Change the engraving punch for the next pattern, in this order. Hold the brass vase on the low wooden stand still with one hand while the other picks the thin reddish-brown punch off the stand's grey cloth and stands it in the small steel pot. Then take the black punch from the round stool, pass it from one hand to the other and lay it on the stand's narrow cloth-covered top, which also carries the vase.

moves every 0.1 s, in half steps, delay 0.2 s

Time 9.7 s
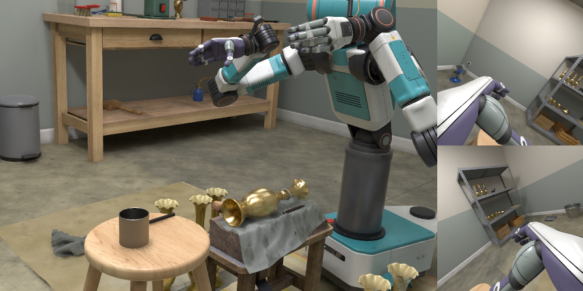C515 R496532617461544419408489539093t515490622i521603619m504605623r487605619l472601598e510568700 L545508546406529520524511597093t515510622i521397619m504395623r487394619l472399598e632564529

hold
Lm500501500
Li498500500m500515501r500508502l500502501
Li496500500m500539494r500536501l501519507
Li495500500m501557477r501558485l504543503
Lm502550466r503560464l509560482
Lm502529471r504538462l509548467
Lr503516473
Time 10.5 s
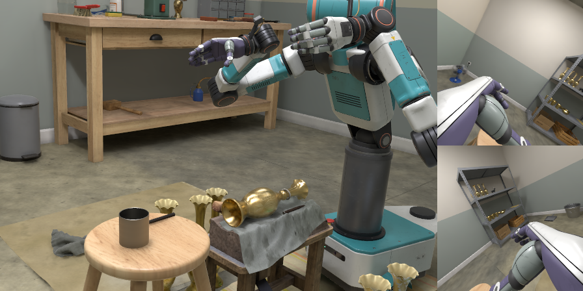C515 R496532617461544419408489539093t515490622i521603619m504605623r487605619l472601598e510568700 L545508546406529520524511597071t515510622i516397619m505453604r489453607l475442602e632564529

Lm501503494r501502490l502505487
Lr500501495l502502494
R501504497501496502500t500504500i500497501m500496500r500496500l500498501 L495510498499498498500t500496500i499503501r500501497
R502510493502490506500t500505500i500496501m500495500r500495500l500497502 L485526495499498492500t500492500i499506502r500501497
R499520487504482509500i500496501m500495500 L474546493501496485500t500490500i500509503
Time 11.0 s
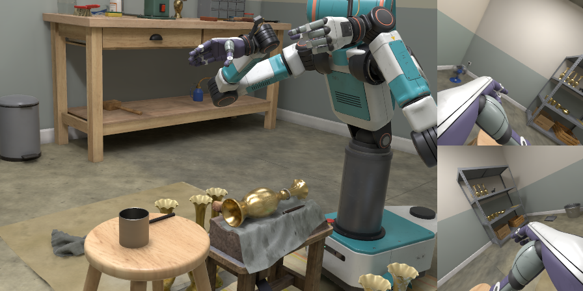C515 R496533616462544419408488536093t515492622i521602620m504603623r488603620l472600599e510569700 L544510546407530519523511597062t515508622i515398619m507463587r491468579l482468571e632564529

R500528483505474513500t500504500m500495500r500496500 L465566492501494480500t500490499i500510502
R501534480506470515500t500504500m500495500r500495500l500497501 L459582494501492480500t500490496i500510497
R503534480506468515500t500504500m500496500l500497502 L459588498500492478500t500489489i500510491
R503534480506466517500t500503500i500499501l500498501e518500566 L463592505499492479500t500490487i500510486
R500534478506466517500i500496501l500501500e516494560 L467592515499494481500t501490489i501510487
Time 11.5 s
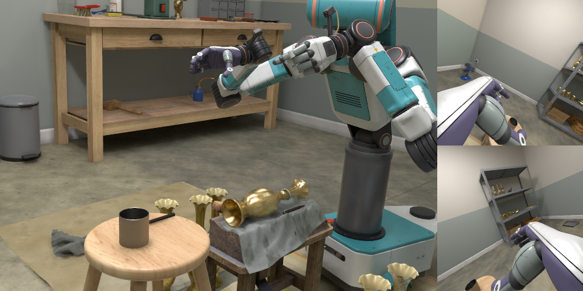C515 R497540611476545414404476514084t515498622i521599620m504596623r488596620l472596601e515573714 L535529544412545514519506598039t515492618i515413618m507463587r491468579l482468571e630569531

R500536478506466515500l500499501e517492549 L474594521500494483500t501491493i501510492
R502534478506468515500i500497501e512490543 L478594526501494485500t502490495i502510497
R502534478506468517500 L484594532501494485500t501490497
R500534477506466517500 L490592536501494485500t501496498i501505499e494534524
R500536477506466515500 L498590541501496485500t500497499i500503499e497534525
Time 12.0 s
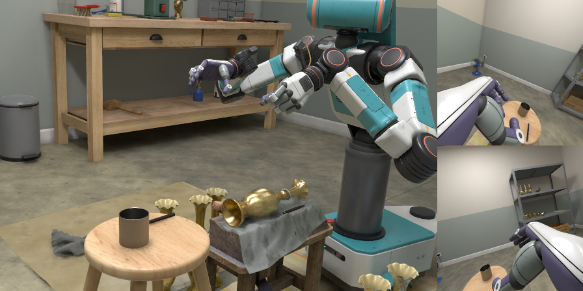C515 R498552604499549413411460478080t515500622i521595622m504595623r488596620l472595602e518570727 L528559551421560509514503599014t517475604i517429606m507463587r491468578l482468571e627579537

R502534476506468515500 L504590545501496487500t500498500i500502500e500536528
R504534477506468517500 L509588548499496487500t499499499i500503499m500501499e501538532
R505534479506466517500 L515584550499494487500t501491497i502511496m500502496r500501496l501500497e504536533
R505536479506466517500 L522584552501494485500t500499500i500501500m499500500r500500499l500499500e505536535
R507536480506468517500 L527580554501496485500t501495499i501504499m500500499r500501498l501500499e509536535
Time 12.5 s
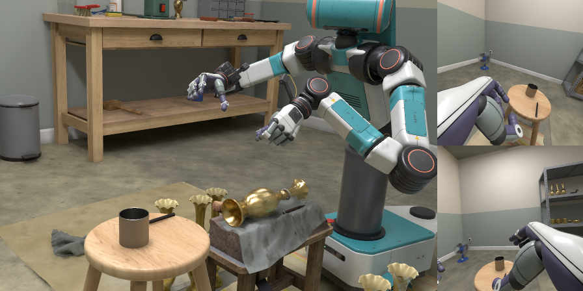C515 R500562598518556419430449450080t515500622i521595622m504595623r488596620l472595602e516563730 L530584564429570505509502600004t517470602i518437603m507465585r491469577l482468569e627589545

R508538482506468515500 L533576554501496487500t500504501i499494502m500499502r500500501l500500502e513534534
R511536483506468515500 L538570554499496487500t500503501e515530533
R511536483506470515500 L544568554499496485500e515530535
R511540485506470517500 L549566556501496485500e518530536
R515544488508468516500 L554564557501494485500e520528537
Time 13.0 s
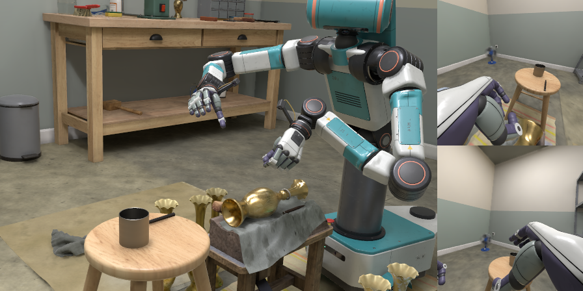C515 R502572593531562428454444431080t515500622i521595622m504595623r488596620l472595602e507544724 L540603577437578503506501600009t517472604i518432605m506464587r491469578l482468570e631598555

R517544489508466516500 L559560555501494485500e530532551
R519544488508466516500 L564556555502494482500e550542575
R522548490508468516500 L567552554501494480500e563544594
R524546491508468516500 L568546551499494481500e569536598
R524548489508468516500 L568544549499494481500e572526599
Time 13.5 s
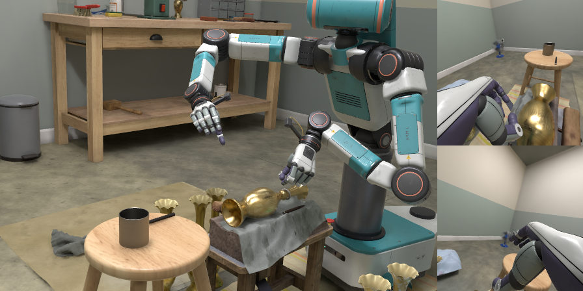C515 R507585590540572444487444418080t515500622i521595622m504595623r488596620l472595602e501527707 L557619592450587500500500600010t518472604i518432605m506464587r491469578l482468570e642608572

R522544490508468516500 L558534540501494485500e564514589
R522544490506468517500 L543522529500496489500e550506569
R524546489506468517500e501510442 L525514516500498494500e529502543
R524548489508466516500e503518445 Le512500519
R524546489506468517500e505518445 L503500501499498498500
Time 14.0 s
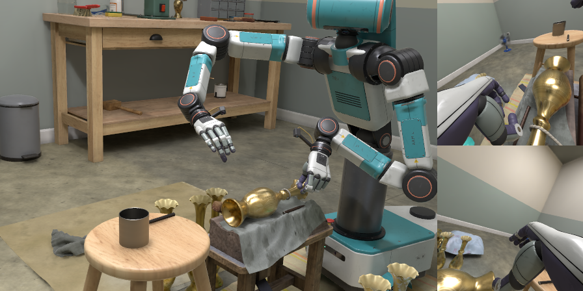C515 R514598588543582462522450416080t515500622i521595622m504595623r488596620l472595602e500526689 L571628602462592498496500600010t518472604i518432605m506464587r491469578l482468570e658611593

R524544489506468517500e506522448
R524544489506468517500e509524450 L500498500500500500500
R522544490506470515500e511524449
R521536492505474513500e512518457
R515526494504482509500e509512467
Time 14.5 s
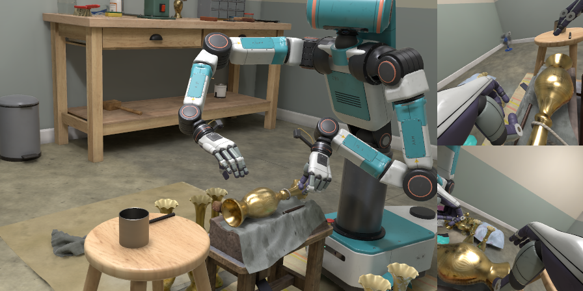C515 R520611586538590481554461425080t515500622i521595622m504595623r488596620l472595602e502533675 L571628602463593498495500600010t518472604i518432605m506464587r491469578l482468570e658611594

R507512495502490506500e505504479
R504504499e501502491
R500500500501500502500
hold
hold
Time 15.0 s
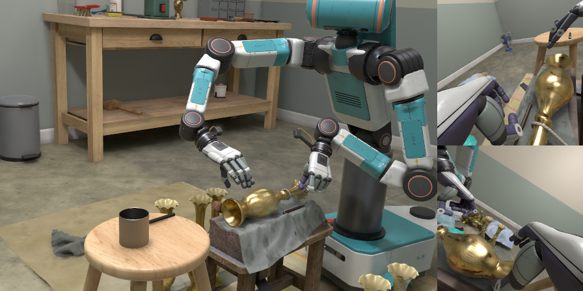C515 R522615585535593486562466430080t515500622i521595622m504595623r488596620l472595602e504534670 L571628602463593498495500600010t518472604i518432605m506464587r491469578l482468570e658612594

R506516498r500498500l501498501
R512534498t500505500i500497500m500498500
R518548496t500501500i500499500m500499500r500499500l500499500
R519552493t500502500i500499500r500497500l500498501
R517548494t500509500i500495501m500495500r500497500l500498501
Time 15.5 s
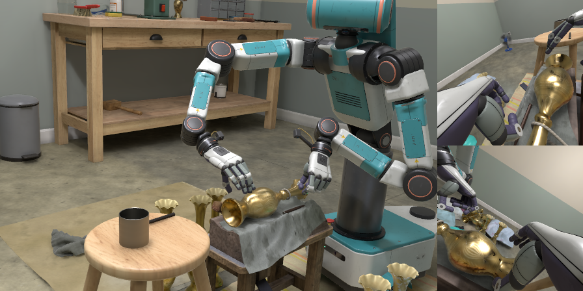C515 R524622584535593486562466429076t515502622i521593622m504594623r488594620l472593603e505539668 L571628602463593498495500600010t518472604i518432605m506464587r491469578l482468570e658612594

R513538495t500502500i500497501m500497500r500498500
R511528496t500501500i500496501m500499500r500498500
R509522496i500501500m500499500r500499500
R506512498i500501500
R503504501i500501500
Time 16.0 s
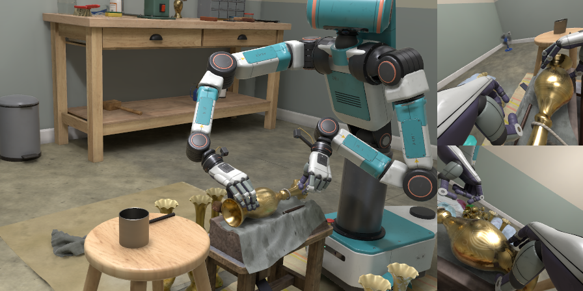C515 R527632583535593486562466429070t515506622i521589623m504591623r488591620l472591604e507547665 L571628602463593498495500600010t518472604i518432605m506464587r491469578l482468570e658612594

hold
Rt500501500i500498500m500498500r500499500
R500498500t500505500i500495500m500495500r500495500
Rt500508500i500492500m500492500r500492500
Rt500510500i500490500m500490500r500490500
Rt500508500i500498500m500489500r500489500
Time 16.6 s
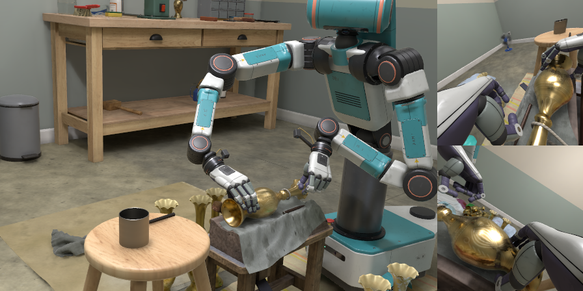C515 R528633583535593486562466430064t515508622i521586623m504587623r488588620l472591603e507547665 L571628602463593498495500600010t518472604i518432605m506464587r491469578l482468570e658612594

Rt500497500i500497500m500499500r500501500
Rt500503499i500494500r500500499
Rt501510498i500491500m500502499
Rt501514498i500490500m500498499r500498500l500499500
Rr500497500
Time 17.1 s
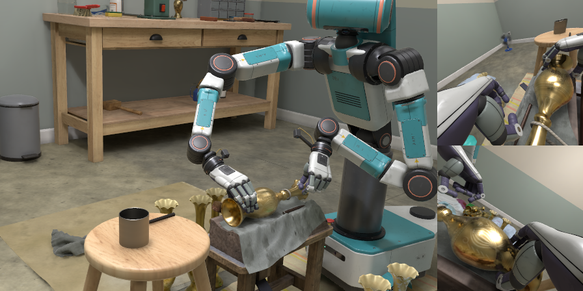C515 R528633583535593486562466430057t515510622i521583623m504581623r488583619l472591604e507547665 L571628602463593498495500600010t518472604i518432605m506464587r491469578l482468570e658612594

Rt501514498i500487500m500495500l500501500
Rl500504499
hold
Rt501515498l500501500
R502500499500498500500
R503500497500494500500
R505500496500490500500
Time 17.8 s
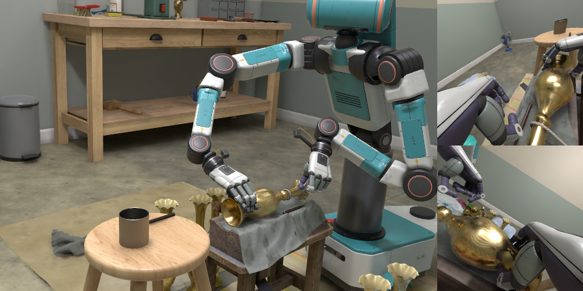C515 R528633583535592486562466430053t515512622i521583623m504578623r488582619l472593603e507548665 L571628602463593498495500600010t518472604i518432605m506464587r491469578l482468570e658612594

R507498495500488500500e508512486
R506498493500490500500e508514488
R506500493500490500500e510512486
R506500493501488502500e510512486
R508500493500488500500e510514486
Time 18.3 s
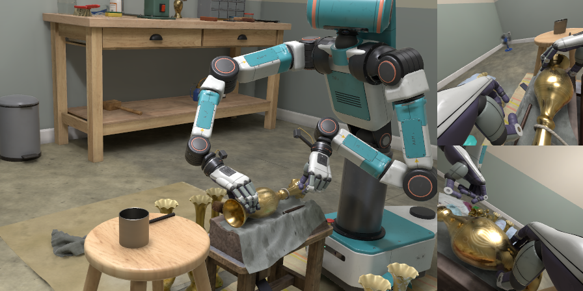C515 R529633582537592489568465436053t515512622i521582623m504578623r488582619l472593603e509550661 L571628602463593498495500600010t518472604i518432605m506464587r491469578l482468570e658611594

R509500495500490500500e510512486
R505502496500494500500
hold
R502502499
hold
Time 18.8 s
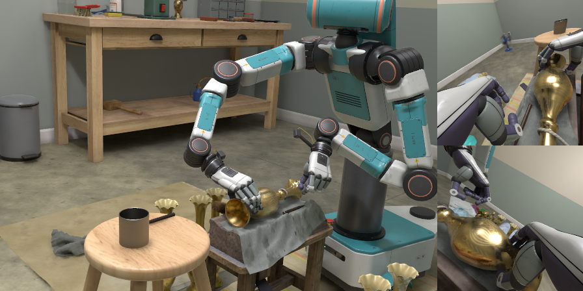C515 R530633580537593493574466442052t515512622i521582623m504577623r488581619l472593603e511552658 L571628602463593498495500600010t518472604i518432605m506464587r491469578l482468570e658611594

L501502502t500499500i500501500
L498518507500496500500t500497499i500502499m500500499r500500499e505504524
L495536510501490497500t500499500i500501500m499500500r500499500e511506551
L494550513500486496500t500497499i500503499m500500499r500500499l501500500e510502573
L496554517500484496500t500501501i500500501m500500501r499500500l501499500e506500566
L497544514r500501500e500500539
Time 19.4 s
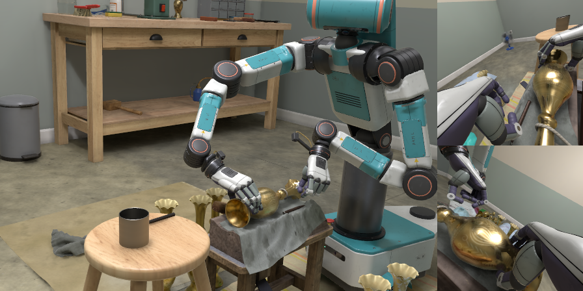C515 R530633580537593493574466442052t515512622i521582623m504577623r488581619l472593603e511552658 L571634603464593497490500600007t518471604i518433604m506464586r491468578l482468570e659612604

L497530508499494498500e497502514
L497522503t500501500
L497518503r500500499l500500501
L499510503
hold
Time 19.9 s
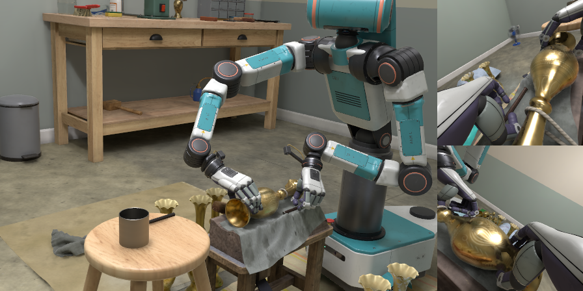C515 R530633580537593493574466442052t515512622i521582623m504577623r488581619l472593603e511552658 L570644606467594494483500599008t518471604i518433605m506464587r491469579l482468570e659612609

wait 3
Lt500497501i500503500
L500502500t500495500i501505499
L500504500
Li501505499
Lt499502500i500504499
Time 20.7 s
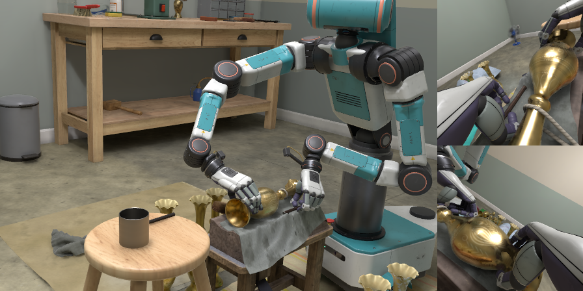C515 R530633580537593493574466442052t515512622i521582623m504577623r488581619l472593603e511552658 L569644606466594494483500599004t518469604i518436605m506464587r491469578l482468570e659612609

Li500504500
Li500504500
Li500504499
L501502502i501504499
Li501505499
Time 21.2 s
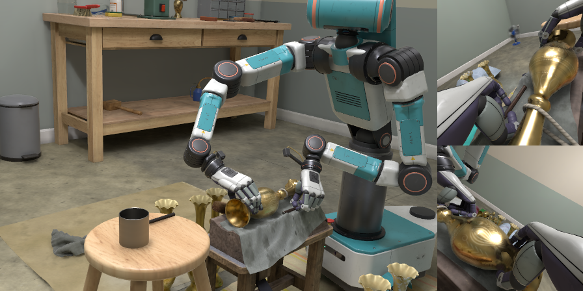C515 R530633580537593493574466442052t515512622i521582623m504577623r488581619l472593603e511552658 L569645606466594494483500599003t518470603i519441604m506464587r491469578l482468570e659612609

hold
Li501504499
Li501505498
Lt500499501i500501499m500500499
Lt500496500i500503498m500501497r500500498l501500499
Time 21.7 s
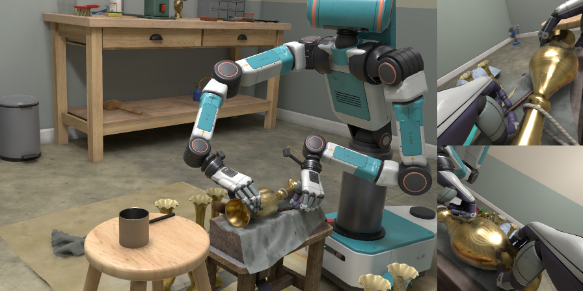C515 R530633580537593493574466442052t515512622i521582623m504577623r488581619l472593603e511552658 L569645606466594494483500599000t518470603i520447603m506464587r491469578l482468570e659612609

Lt500493499i501504497m500502496r500501496l502501496
Li501505497m500502496r500501496
Lt499495498i500506496m500502496r500501496l502501496
L501502497500498500500t499495498i499507496m500502496r500501496l502501496
L501502497500492500500m500501496r500501496l501501496
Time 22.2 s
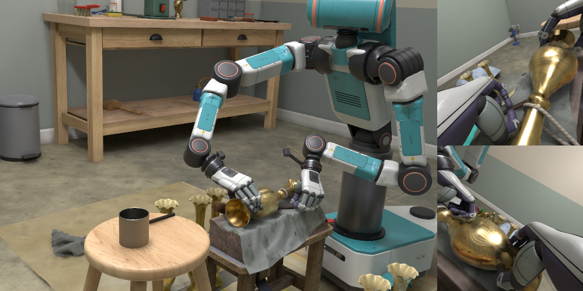C515 R530633580537593493574466442052t515512622i521582623m504577623r488581619l472593603e511552658 L569645606466594494483500599000t519466604i522448603m506466582r492470575l483469566e659612609

L501504497500490500500m500501496r500501496l501501496
L502504499500490500500t499495496i499508494m501501496r500501496l501500497
L501504497499490498500m501501496r500501496l501500497
Lt500496496i500509494m500501496r500501496
hold
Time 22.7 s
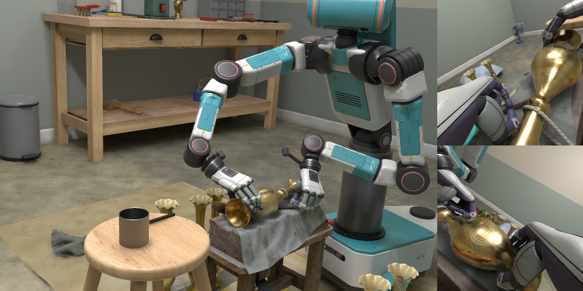C515 R530633580537593493574466442052t515512622i521582623m504577623r488581619l472593603e511552658 L569644606466594492476499597000t518464605i521447604m507468577r492471570l484470560e657612613

L501504497498500501500m500500497r500500496l500499499
hold
hold
L501498497m500499498r500500497l500500499
L503492497
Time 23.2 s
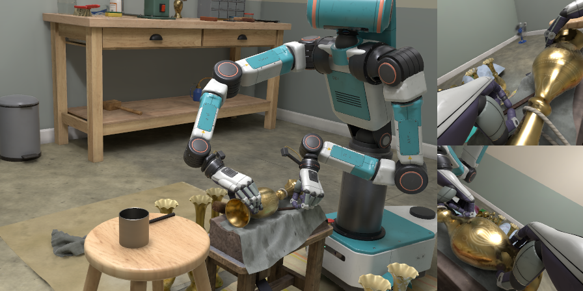C515 R530633580537593493574466442052t515512622i522582623m504577623r488581619l472593603e511552658 L569644606466594491475500597000t519463604i520447603m507468572r492472566l483469557e657612613

L503488497
L501486497
hold
hold
L500498500
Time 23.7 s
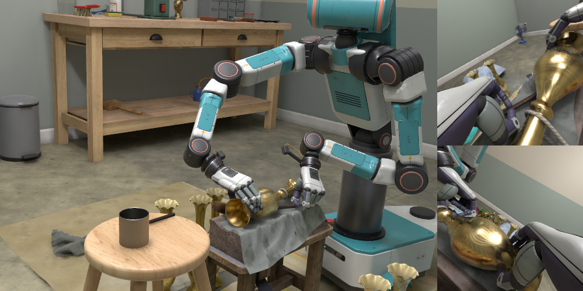C515 R530633580537593493574466442052t515512622i522582623m504577623r488581619l472593603e511552658 L570642606467594491475500597000t519463605i520447603m507467570r492472565l483469556e657612613

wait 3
L510494492
L517488483
L521474477e517496478
L524460472e514496475
L518448463497502497500e511498483
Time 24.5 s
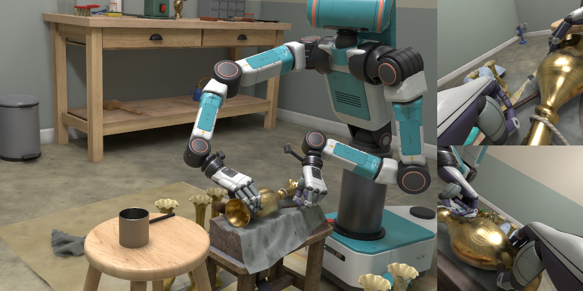C515 R530633580537593493574466442052t515512622i522582623m504577623r488581619l472593603e511552658 L573639602467594491475500597000t519463605i520447603m507467570r492472565l483469556e660612610

L506444455493508494500e502500499
L487442443488514490500
L470444437484520485500e457514476
L457446433481524484500e448514475
L456446435479526484500e446510465
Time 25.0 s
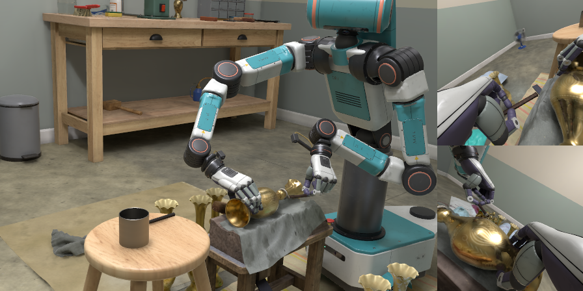C515 R530633580537593493574466442052t515512622i522582623m504577623r488581619l472593603e511552658 L573626590471595488483508598000t519463605i520447603m507467570r492472564l483469556e656613606

L456446433479526484500e447508469
Ri498488499m501498499l500499500 L457448433479526484500e447504462
L458448435478526483500e449502462
Rl500501500 L458448435478526483500e450500463
Rl499504498 L455448438481526484500e451494456
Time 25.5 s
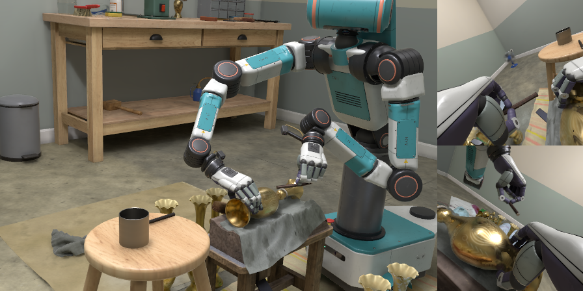C515 R530633580537593493574466442052t515512622i521582623m505577622r488581619l472592603e511552658 L561611571482595475510527596000t519463605i520447603m507467570r492472564l483469556e641615596

L455452438481526484500e455494466
Rl500501500 L454456440479526484500e458490462
L451462444479526484500
L450464446479526484500
L449468449479524484500
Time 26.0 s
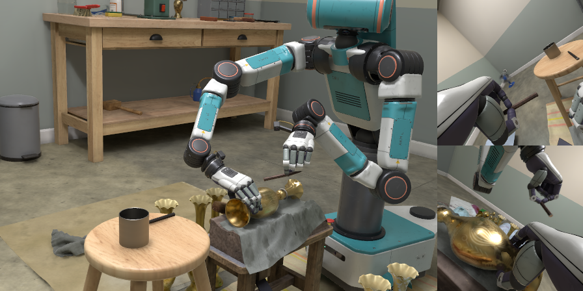C515 R530633580537593493574466442052t515512622i520581623m505577622r488581619l472595602e511552658 L549598553490591460538540583000t519463605i520447603m507467570r492472564l483469556e629612584

L446472452481524484500
L443476455481526484500e475470441
L439482459479526484500e479470444
L438486461482526486500e480472452
L435490465482526486500
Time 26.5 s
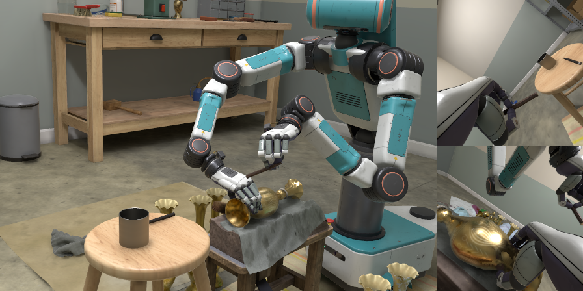C515 R530633580537593493574466442052t515512622i520581623m505577622r488581619l472595602e511552658 L534590539494583445563546563000t519463605i520447603m507467570r492472564l483469556e620605568

L435494469481528484500
L434498472481528484500
L432500472479526484500
Rt500515498i501489499m499498499l500499500 L430502473479526484500
L430504473481526484500
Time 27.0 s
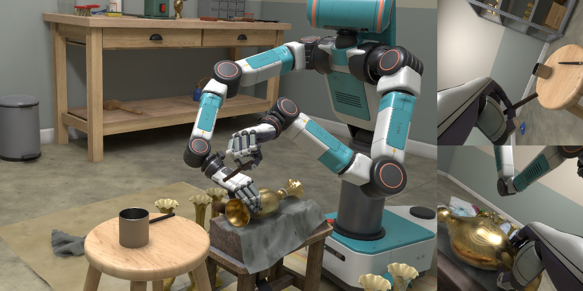C515 R530633580537593493574466442052t515512622i520581623m505577622r488581619l472595602e511552658 L515588529491573432583543536000t519463605i520447603m507467570r492472564l483469556e613597558

Ri501489500l500501500 L430504473481526484500e472464470
Rl500504498 L430502473482528486500
L430502473482528486500
Rl500501500 L431504475481528484500
L431504475481526484500
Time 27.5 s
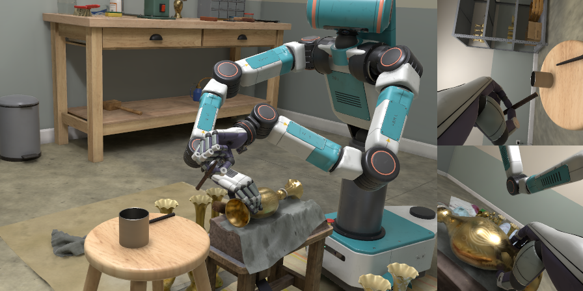C515 R530633580537593493574466442052t515512622i521581623m504576622r488581619l472597601e511552658 L495588520484561423594533506000t519463605i520447603m507467570r492472564l483469556e604587551

L430504473481526484500
L430504473481528484500
L432502472481528484500
L433502476481526484500
L438504478484524485500
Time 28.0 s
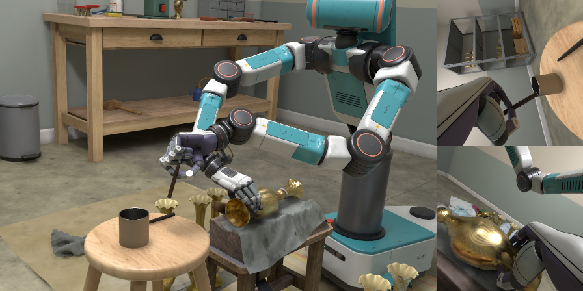C515 R530633580537593493573466441052t515512622i521581623m504576622r488581619l472597601e511552658 L476588512473549417596515478000t519463605i520447603m507467570r492472564l483469556e591575548

L452502482488518490500
L468500489491514493500
L484502497
hold
hold
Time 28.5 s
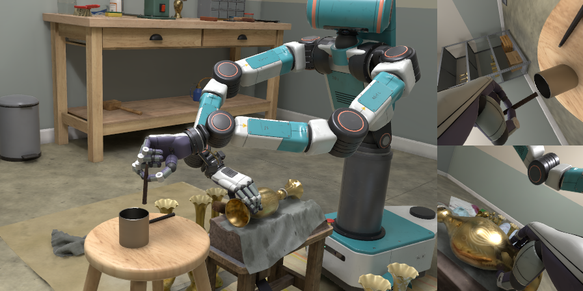C515 R530633580537592493573466441052t515512622i521581623m504576622r488581619l472597601e511552658 L462588506464542416592501461000t519463605i520447603m507467570r492472564l483469556e581565549

hold
L501518502501498502500
L501538502499494503500
L501556502495490504500
L501558502496490506500
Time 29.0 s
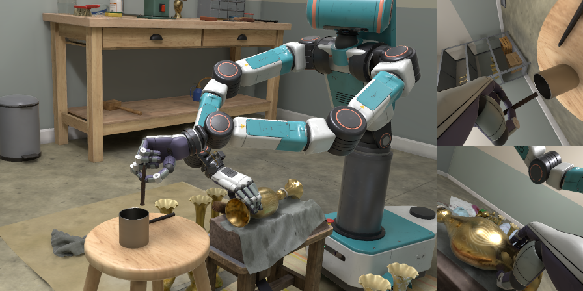C515 R530633580537593493573466441052t515512622i521581623m504576622r488581619l472597601e511552658 L462591507465542416592502462000t519463605i520447603m507467570r492472564l483469556e581567551

L501554504496492506500
L501544502497492503500
L501534502
Rm501499500l500499500 L501526502498498501500
L502520499
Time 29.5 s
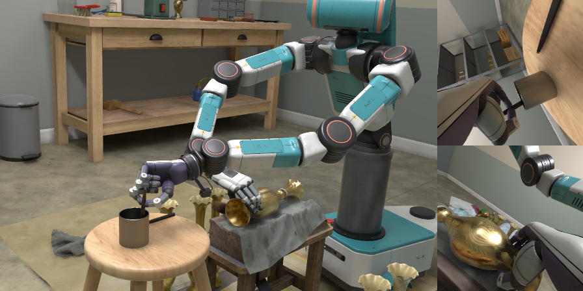C515 R530633580537592493573466441052t515512622i521581623m504576622r488581619l472597601e511552658 L462605507470538412595504469000t519463605i520447603m507467570r492472564l483469556e577574560

Rl500501500 L501520502
Rm500499500l500504498 L502512499
L502510499
Rl500501500
hold
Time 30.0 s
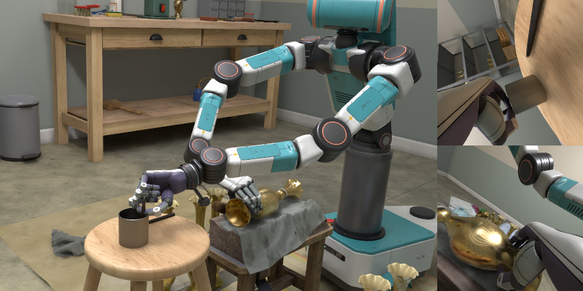C515 R530633580537593493573466441052t515512622i521581623m505577622r488582619l472598600e511552658 L462609507470537412595504470000t517463605i520447604m507467570r492472564l483469556e576575563

hold
L502504499
L502500499t502497498i502507495
L502498499t501499499i501502498
Lt499500500i500499500r500500501
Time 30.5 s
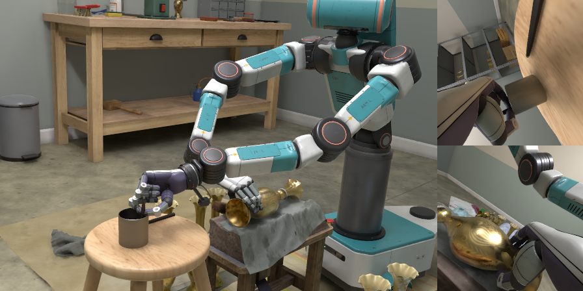C515 R530633580537592493573466442052t515512622i521581623m504577622r488582619l472598600e511552658 L462609507470537412595504470000t517463605i520447604m507467570r492472564l483469556e576575562

Lt499501499r500500501
Lr500500499
Lt501502500i500499500r500500499
Lt500504500i499497501
Lt501506500i499492501m500500505r500500503l500501504
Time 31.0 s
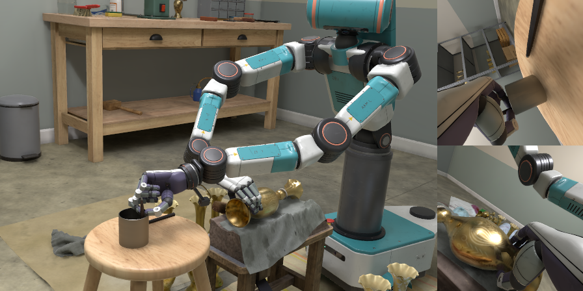C515 R530633580537592493573466442052t515512622i521581623m504577622r488582619l472598600e511552658 L462609507471537412595504470000t516464604i520446604m507467570r492472565l483469556e577575562

Lt500509500i498489501m500499506r499498509l499500508
Lt501506500m499498511l500500507
Lm499498507r500499505l500498509
Lt501500500m499498506r500499503
Lt500498500m500499503r500499503l500499505
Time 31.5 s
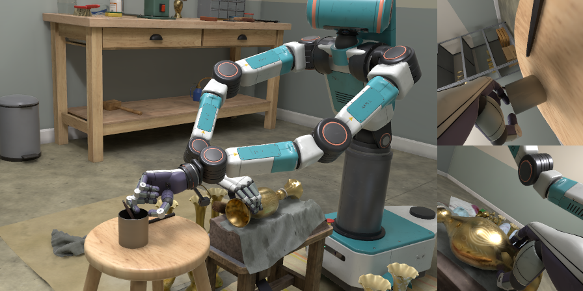C515 R530633580537592493573466442052t515512622i521581623m504577622r488582619l472598600e511552658 L462609507471537412595504470009t517474604i518434605m507466579r492470573l483470563e577575562

Lt500497500m500499503r499499503
Lm500499503l500499502
Lm500499503l500499502
Rt502515498 L501496502m500499503
L504484511
L508470521
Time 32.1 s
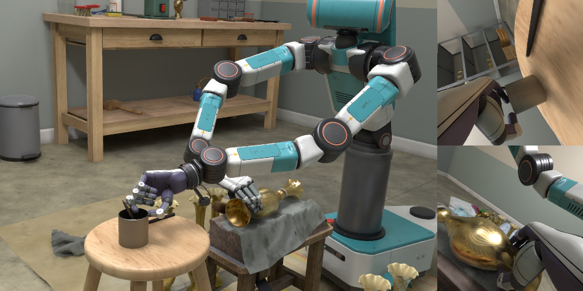C515 R530633580537592493573466441052t515512622i521581623m504577622r488582619l472598600e511552658 L462609507471537412595504470007t517471604i518433605m506464586r491469578l482468570e577575562

L508458527502500499500
L509450529506502498500e523492470
L511440530514506492500
L513434534524508489500
R499502503500506500500 L510454537529510485500i500501500
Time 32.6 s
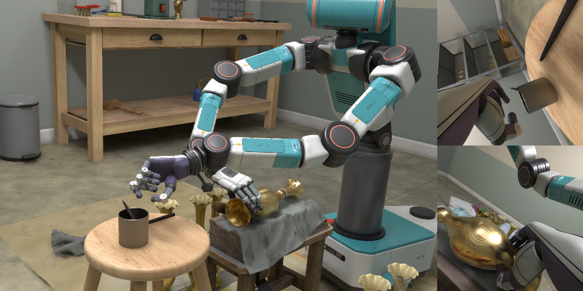C515 R530633580537592493574466442052t515512622i521581623m504577622r488582619l472598600e511552658 L465599513470540414595503469007t517471604i518433605m506464587r491469579l482468570e583574555

R496502506500512500500e488502526 L507480536532512482500
R493500509500514500500 L506504534532512484500
R495500508500512500500e488504530 L504518533532510484500
R494498507500512500500e492502529 L503524531532510484500
R494500507500514500500 L502526533532512484500
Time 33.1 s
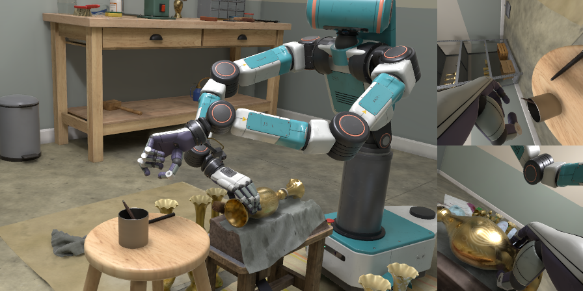C515 R529633582537592490569466436052t515512622i521581623m504577622r488582619l472598600e509553664 L467594524470567432592500460007t517471604i518434605m506464587r491469579l482468570e583568549

R494498507498514501500 L503524531532512484500
R494498507500512500500t501511499i500492500m500499500 L503526531532510484500
R498498505501508502500t500504500i500497500r500499500 L503526531530510484500
R499498503t500499500i500501500m500501500r500501500 L504524526529510485500
R498498501500500500500l500501500 L501518521522508490500
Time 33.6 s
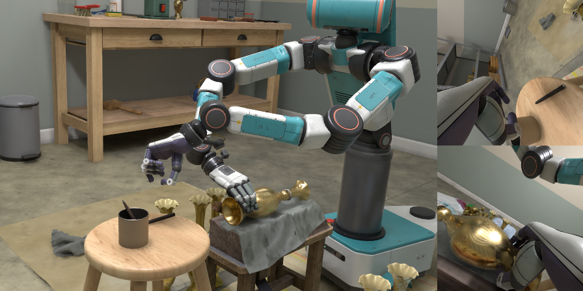C515 R527633583535592486561466428052t515512622i521582623m504577622r488582619l472598600e507552670 L468602534477588458587499450007t517471604i518434605m506464587r491469579l482468570e577564552

Ri500501500m500502500r500501500 L501512515514504492500
Rt500499500i500501500r500501500l500502499 L501506508507502495500
R500496500t500497500i500503500m500503500r500503500l500503499
R496484501t500493500i500507500m500509501r500508500
R489470504t500491500i500509499m500514501r500510500
